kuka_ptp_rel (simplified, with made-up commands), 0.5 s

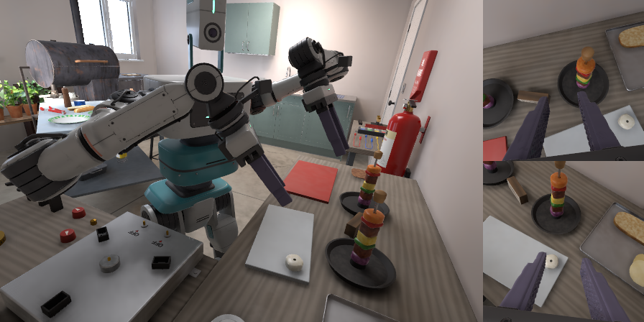R joints 77 46 -52 114 -95 82 12, 492 -95 243, 37 49 -79, 80 -61 0, 50. L joints 122 32 -93 111 88 -96 -86, 489 142 291, 51 16 -85, 31 -95 0, 42. Torso joints 372. Base. Camera 762 -461 490, -68 63 -39, 66 75 6

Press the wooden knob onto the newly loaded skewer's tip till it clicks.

R: PTP_REL {A1 0.06, A2 -0.02, A3 0.01, A4 0.01, A5 0.03, A6 0.05, A7 0.04}
L: PTP_REL {A1 2.09, A2 2.07, A3 0.68, A4 4.41, A5 2.50, A6 -1.04, A7 2.28}
